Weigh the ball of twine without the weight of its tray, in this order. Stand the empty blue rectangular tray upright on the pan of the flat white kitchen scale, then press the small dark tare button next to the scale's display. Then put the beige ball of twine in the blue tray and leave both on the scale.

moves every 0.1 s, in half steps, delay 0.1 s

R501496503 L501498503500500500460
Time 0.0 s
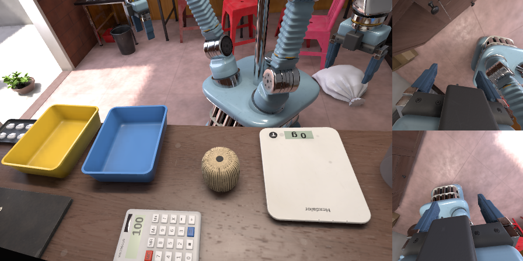C547 R433606485500600500440500580094e478576545 L589606390500600500441500581094e578571465

L482496498499504504460
R502498501 L452492491496508507460
L421488485494514513472
L399486480491516516500
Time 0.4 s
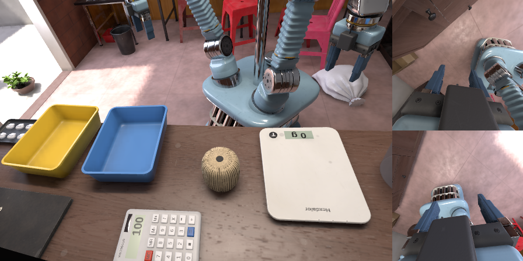C547 R434606485500600500441500580094e478576545 L578605387495600498446499584046e578571465

L391484479490518518500
L385484479491518520500e501500485
L385484479491520520500e498498480
L385484479491520520500
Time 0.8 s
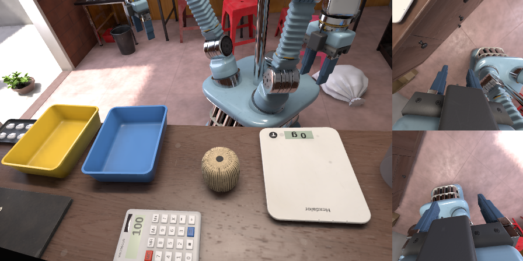C547 R434606485500600500440500580094e478576545 L559603383484599494456498590046e578571462

L387482478489520520500
L385482478489518522500
L385484479489518522500
L385484479491520520500
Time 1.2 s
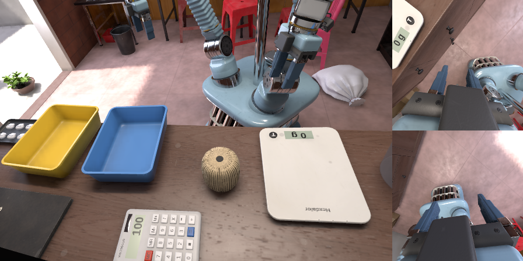C547 R434606485500600500441500580094e478576545 L537600379471595490468500595046e579571455

L385482479491520520500
L385482479489520520500
L384482481489520522500
L385482479489520520500
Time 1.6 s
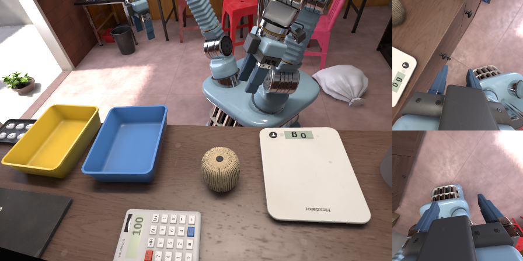C547 R434606485500600500440500580094e478576545 L511597374456589489482503598046e579572444

L385482479491518520500
L385482479489518520500
L385480479489520522500
L385480479489520522500
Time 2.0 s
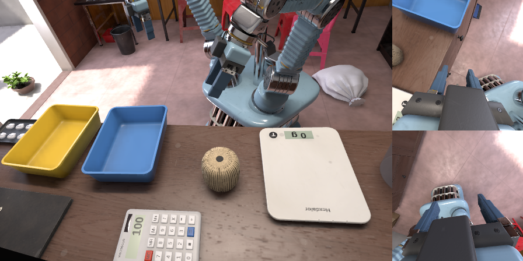C547 R434606485500600500440500580094e478576545 L492594370446584490493507599046e577577427

L387480480491520522500e457542406
L386480482491518520500e444544413
L397482481492516518500e437542429
L410484486491514516500e437534448
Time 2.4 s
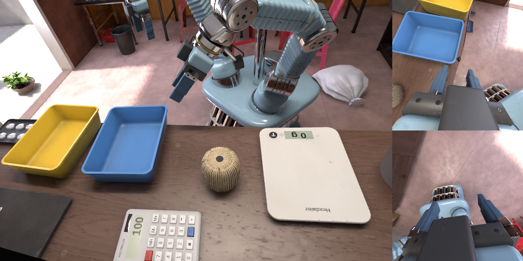C547 R434606485500600500440500580094e478576545 L470591366435576493504513599046e566585410

L440490489492510512500
L470492495
hold
L500496500
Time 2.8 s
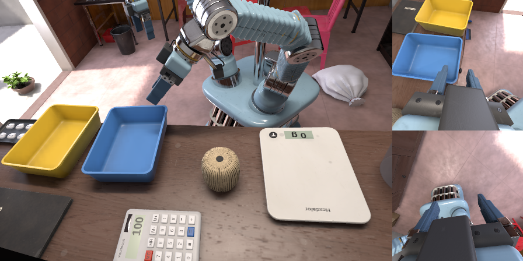C547 R434606485500600500441500580094e478576545 L462590365431572494508516598046e560588406

hold
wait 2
L503494503
L503492503
hold
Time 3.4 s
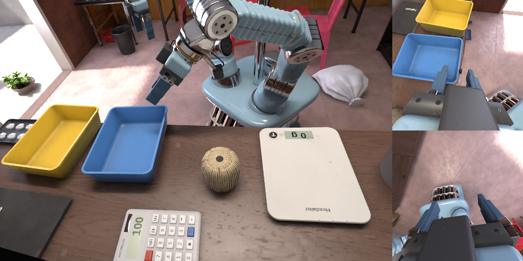C547 R434606485500600500441500580094e478576545 L462590365431572494508516598046e561587407

L502496501
hold
hold
L487518500
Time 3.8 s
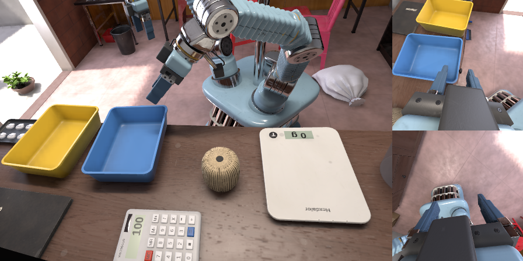C547 R434606485500600500440500580094e478576545 L462590365431572494508516598046e561587407

L473540500
L461556498
L459556497
L461552498
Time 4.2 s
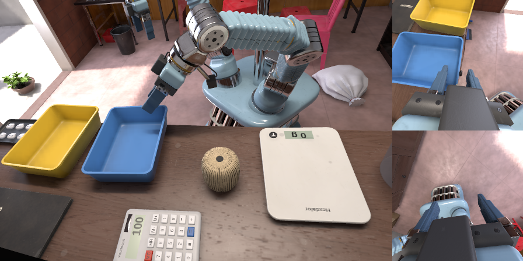C547 R434606485500600500440500580094e478576545 L456600364431572494508516598046e560589405

L466542500
L480524502
hold
hold
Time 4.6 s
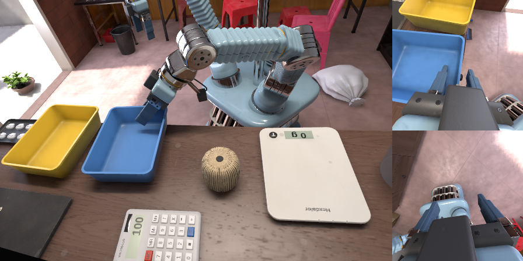C547 R434606485500600500440500580094e478576545 L451606364431572494508516598046e558591403

L502494501502500501460
L502496501502500501460
L499496502500500500460
L501496503498500499470
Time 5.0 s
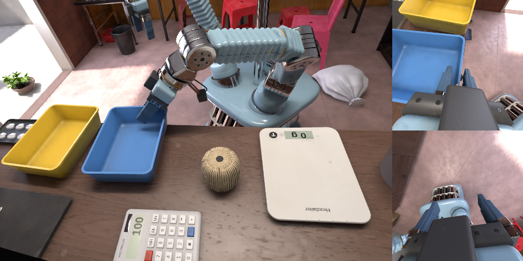C547 R434606485500600500441500580094e478576545 L451606364431572494508516598015e558591403

hold
L502498501500500500500
hold
hold
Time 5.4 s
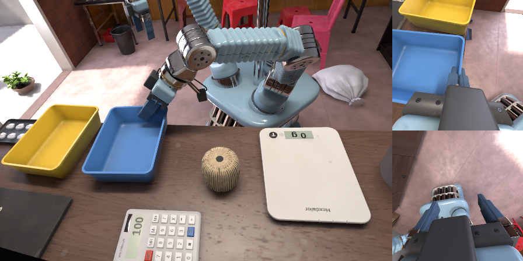C547 R434606485500600500440500580094e478576545 L451606364431572494508516598007e558591403

hold
L502470501
L502446501
L501430503
L499440502
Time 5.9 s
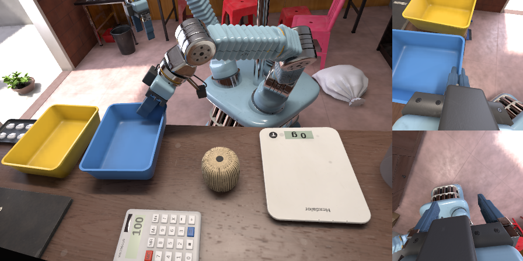C547 R434606485500600500441500580094e478576545 L451600364431572494508516598007e553591403

L500460500
hold
hold
hold
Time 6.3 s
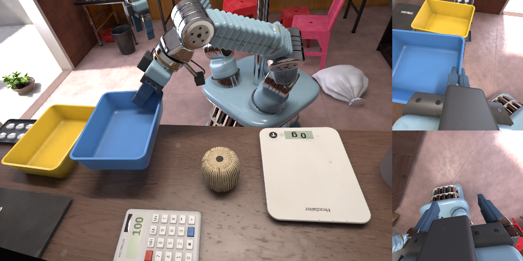C547 R434606485500600500440500580094e478576545 L451593364431572494508516598007e549592404

L501496503
hold
L501496504
hold
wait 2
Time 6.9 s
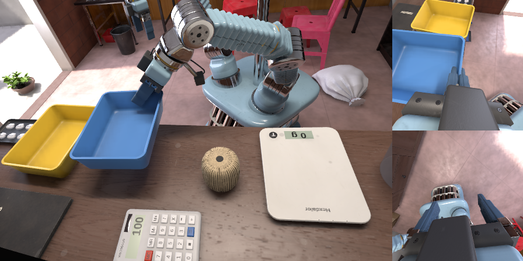C547 R434606485500600500441500580094e478576545 L451593364431572494508516598007e550591404

L510478495499490502500
L521460488499478502500
L534450479498468499500
L543452472498464499500
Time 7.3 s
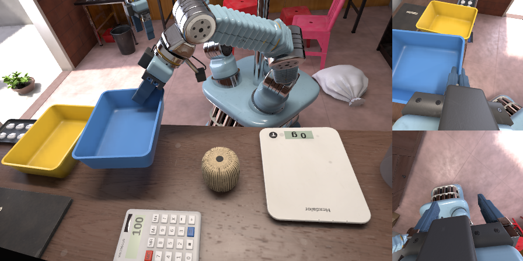C547 R434606485500600500440500580094e478576545 L453589362432572488499515599007e550589407

L555462461500460500500
L563474455500458500500
L569486451500458500500
L572492446498460499500
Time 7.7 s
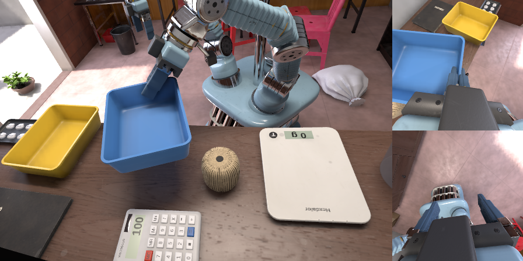C547 R434606485500600500440500580094e478576545 L464583355438572470472515595007e555586410

L575496444498460499500
L575496444500458500500
L574496446500458500500
L576498447500460500500
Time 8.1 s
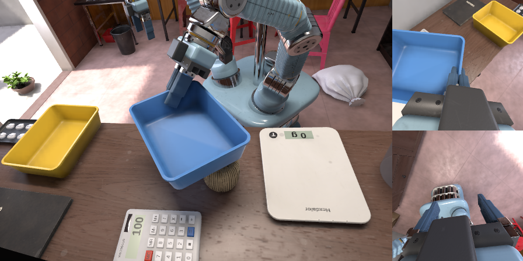C547 R434606485500600500441500580094e478576545 L478583344448572454447515584007e562583413

L578496447498460499500
L577496449498458499500
L577496449498458499500
L575498449500458500500
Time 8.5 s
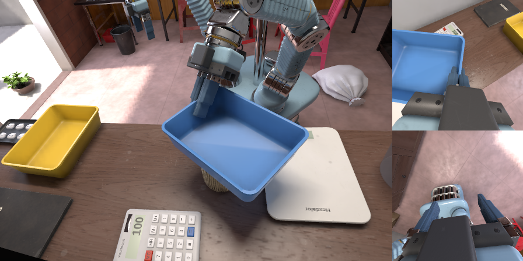C547 R434606485500600500440500580094e478576545 L495583332465572440424515563007e565582415

L575498449500460500500
L573502450501460498500
L569514457499460497500
L559528462498458499500
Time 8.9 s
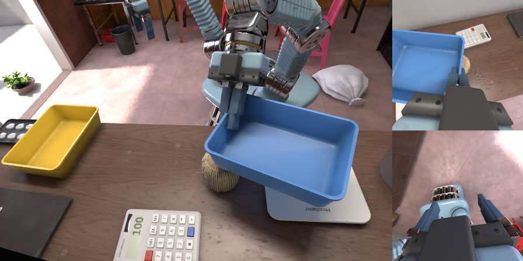C547 R434606485500600500440500580094e478576545 L508584323480572434411515543007e564583413

L549544472498460499500e512502495
L540556479500462500500
L530556486500470500500
L520548492500476500500
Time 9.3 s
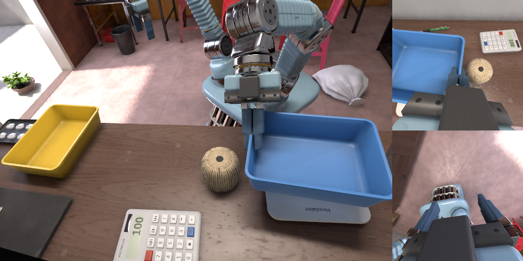C547 R434606485500600500440500580094e478576545 L517593317499572431403515518007e567583413

L511538497501486498500
L506530500501494498500
L503516503500498500500
L501506503500498500529
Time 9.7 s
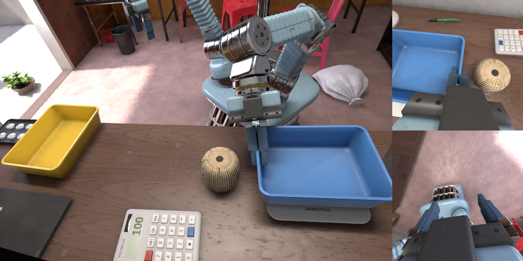C547 R434606485500600500440500580094e478576545 L519601316505572431402516509007e568583414

hold
hold
hold
hold
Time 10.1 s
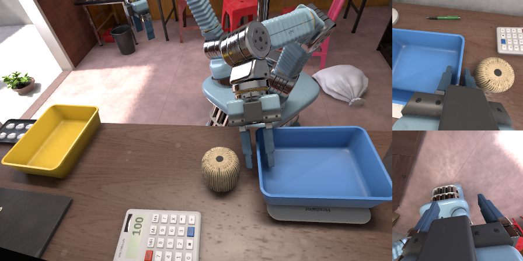C547 R434606485500600500440500580094e478576545 L519602316506572431402516508036e567583413

hold
hold
hold
L500476521
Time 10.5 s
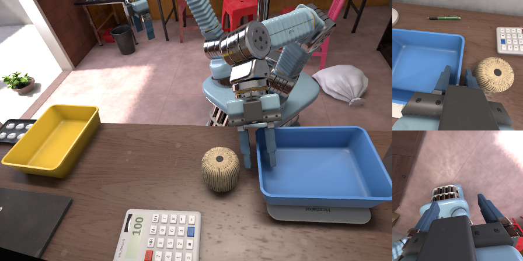C547 R434606485500600500440500580094e478576545 L519602316506572431402516508036e567583413

L497454541
L498434558
L500430565502500501500
L518432567511500506500
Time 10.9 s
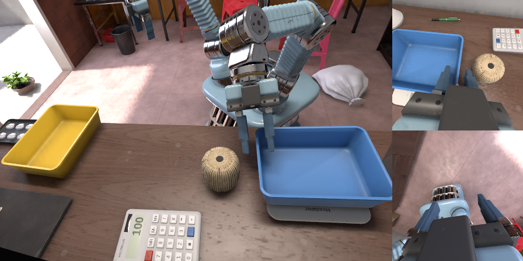C547 R434606485500600500441500580094e478576545 L519593324506572431402516508036e568580418

L540446564520500511464
L558488561527498515500
L559530557529498516500
L547554545525498514500
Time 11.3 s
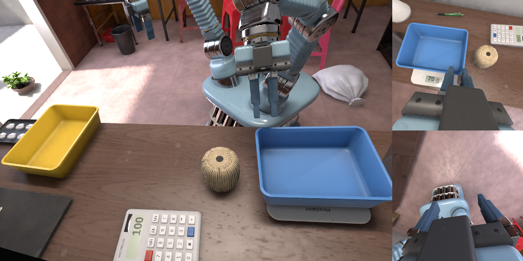C547 R434606485500600500440500580094e478576545 L526587336500581441401507510006e575577425

L529552528520498511500
L512534514
hold
hold
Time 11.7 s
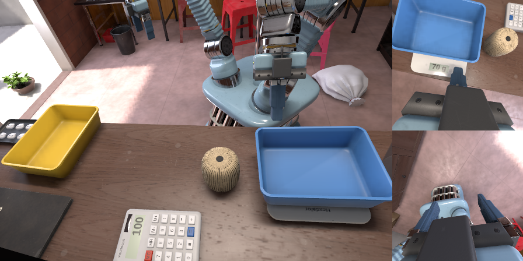C547 R434606485500600500441500580094e478576545 L531596341496586450400500509000e579576429

L501496503
hold
L501506498
L499526489
L499538485
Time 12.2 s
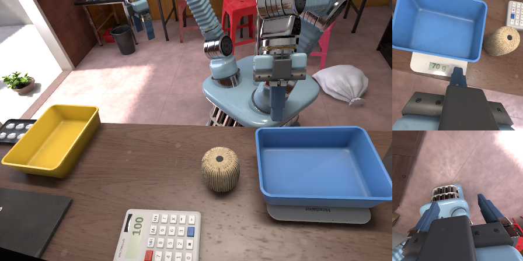C547 R434606485500600500440500580094e478576545 L531597341496586450400500509000e579576429

L498538487
L500530494
L501524498
L502516501
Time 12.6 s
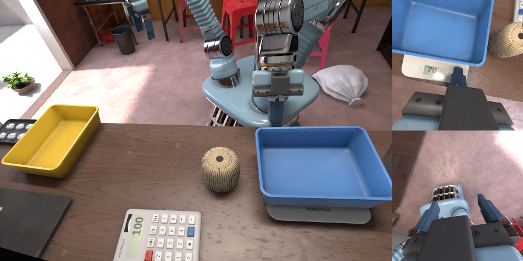C547 R434606485500600500441500580094e478576545 L531605338496587450400500509000e579576429

hold
L501504503
L501504503502500501500
hold
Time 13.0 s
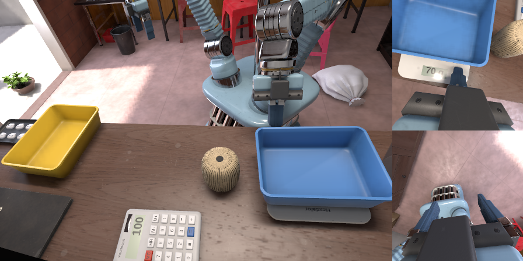C547 R434606485500600500441500580094e478576545 L531606338495586449400500509000e580576430

hold
L501478509
L498450514500500500540
L485418508494500500540
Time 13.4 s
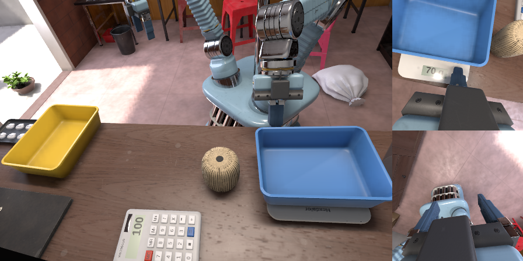C547 R434606485500600500441500580094e478576545 L531604339495587450400500509000e579576430

L468408496487500500540
L438426478483500501540
L413454463479500501540
L397478456478500503540
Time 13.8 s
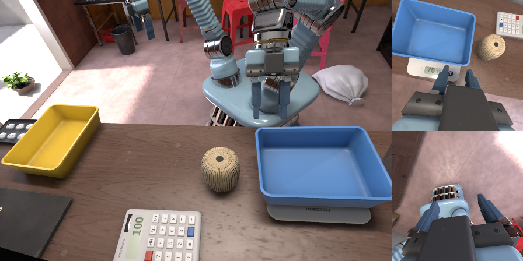C547 R434606485500600500441500580094e478576545 L520588336495581442400500509063e571579421

L397488456478500503530
L411492463480500502500
L430494471485500501500
L459494485
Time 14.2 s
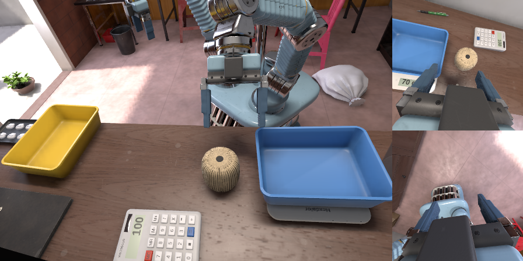C547 R434606485500600500440500580094e478576545 L504587329494574433400500509093e559583414

L483496494496500501500
hold
hold
L501518485
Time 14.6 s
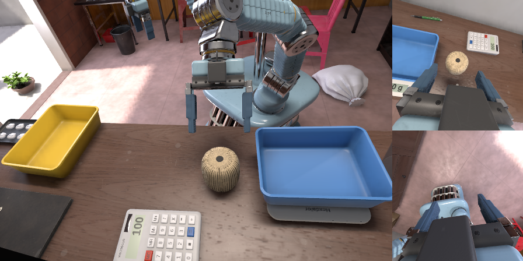C547 R434606485500600500441500580094e478576545 L500587327494572431400500509093e557584413

L499542470
L499562458e513512479
L498564455
L498562455
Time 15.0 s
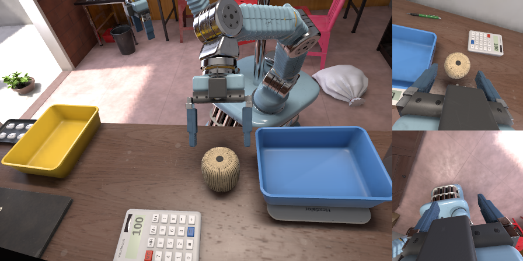C547 R434606485500600500440500580094e478576545 L500598320494572431400500509093e559586410

L498556461
L500536475
L500516487
L499504496
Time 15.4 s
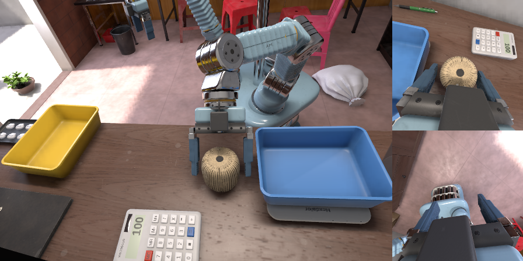C547 R434606485500600500440500580094e478576545 L500606314494572431400500509093e559587407

hold
hold
L501496503500500500460
L501496503500500500460
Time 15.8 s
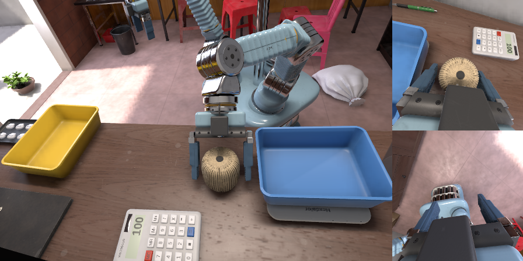C547 R434606485500600500440500580094e478576545 L499607313494572431400500509093e559588407

L501496503500500500460
L501496503500500500460
L501496503500500500490
L501496503499500502490
L499496502499500502490
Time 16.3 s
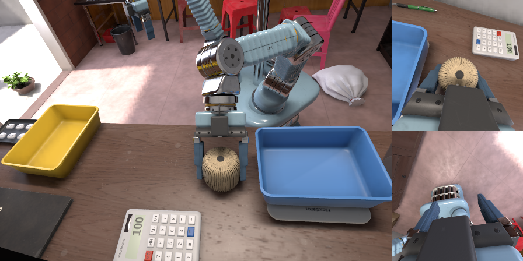C547 R434606485500600500440500580094e478576545 L500607314494572431400500509074e559587407

hold
hold
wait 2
L504476506
L507454511
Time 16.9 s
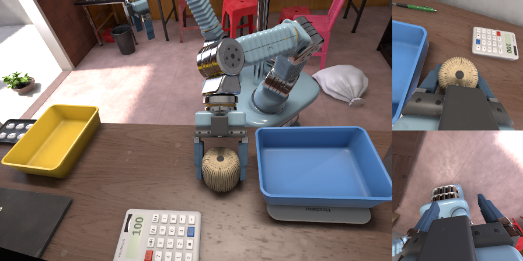C547 R434606485500600500440500580094e478576545 L499607314493572431400500509074e559587407

L510430516
L510420516
L508424515498500499500
L506436513
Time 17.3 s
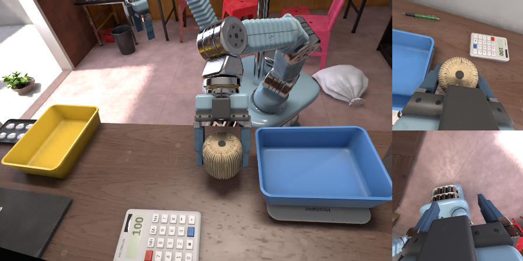C547 R434606485500600500441500580094e478576545 L501592316493572431400499509074e554588407

L506462508
hold
hold
hold
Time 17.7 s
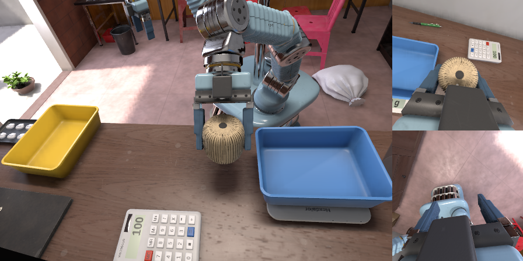C547 R434606485500600500440500580094e478576545 L502588317493572431400500509074e552588407

L520482509
L542470512
L572468504500500500500
L590480489
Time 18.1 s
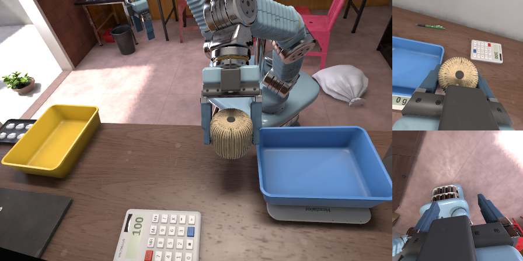C547 R434606485500600500440500580094e478576545 L509584318493572431400500509074e557586409

L602490476
L603496473
L603504473
L600514476
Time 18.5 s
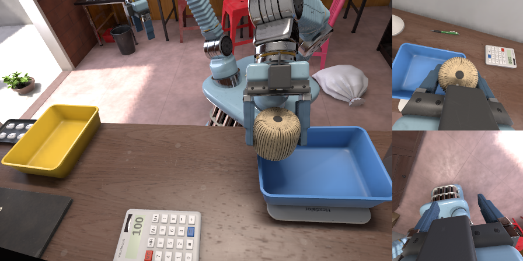C547 R434606485500600500441500580094e478576545 L528584313493572431400500509074e568584412

L584536481
L563558489
L540562494
L523552499
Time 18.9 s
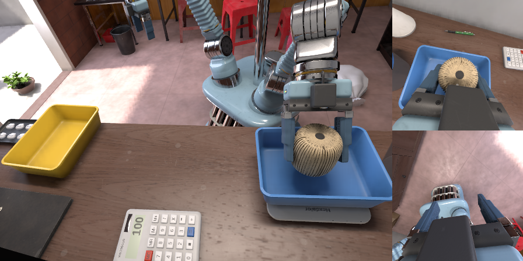C547 R434606485500600501441500580094e478576545 L542594309493572431400500509074e577580419

L510538501
L508528502
L503514503
L501504503500500500511
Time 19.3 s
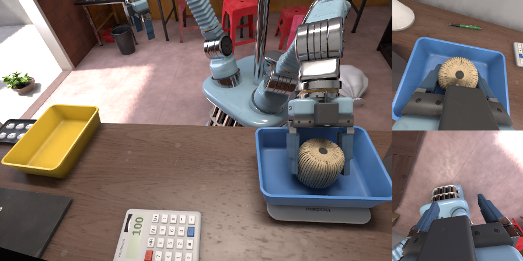C547 R434606485500600501440500580094e478576545 L543601309493572431400500509074e578579421

hold
hold
hold
hold
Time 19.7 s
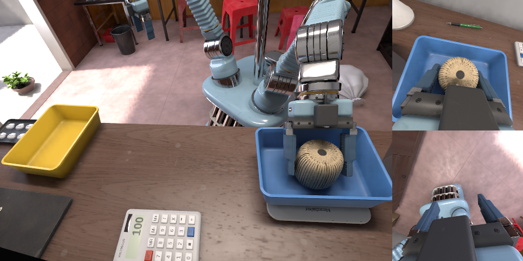C547 R434606485500600500440500580094e478576545 L543601309493572431400500509085e578579421

hold
L502478520
L505460537
L506442554
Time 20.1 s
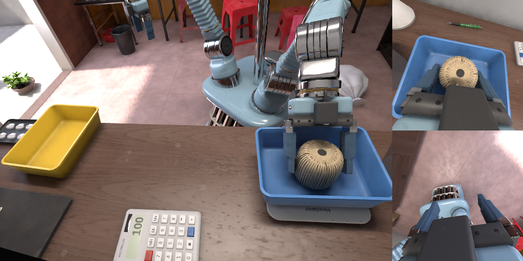C547 R434606485500600501440500580094e478576545 L544598312494572431400500509085e579578423

L506438561
L506438571
L510442581500500500509
L515450591
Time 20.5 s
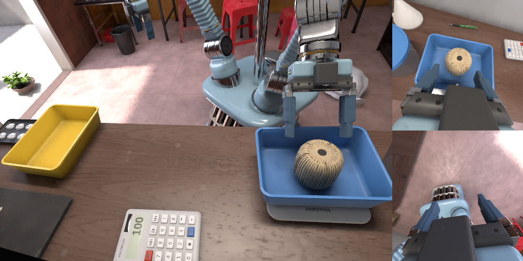C547 R434606485500600501441500580094e478576545 L545587326493572431400500509090e581575433

L517456596e512484580
L517460598e509486583
L516464593
L513470578
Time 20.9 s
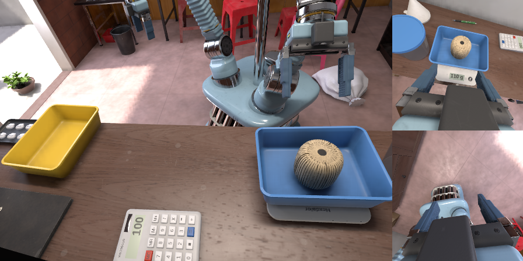C547 R434606485500600501440500580094e478576545 L548579344494571430400500509094e584572450

L511480556
L507488532
hold
hold
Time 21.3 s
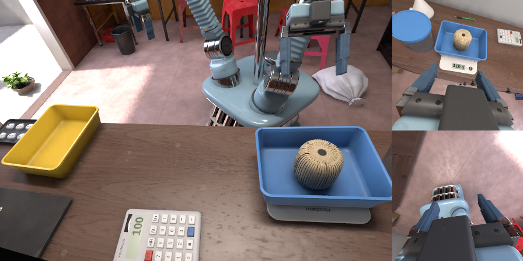C547 R434606485500600500440500580094e478576545 L549577352494572431400500509094e585572455

hold
hold
hold
hold
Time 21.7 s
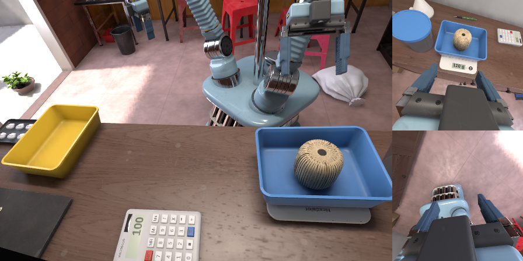C547 R434606485500600500440500580094e478576545 L549577352494572431400500509094e585572455

hold
hold
hold
hold
